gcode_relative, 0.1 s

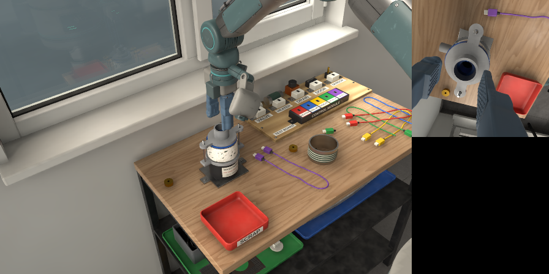R 687 -23 188, 0 1 -100, -100 3 0, 53. Camera 25 460 783, 67 -42 -61, -58 -81 -8

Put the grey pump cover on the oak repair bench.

G91 G1 X-0.4 Y0.0 Z-3.2
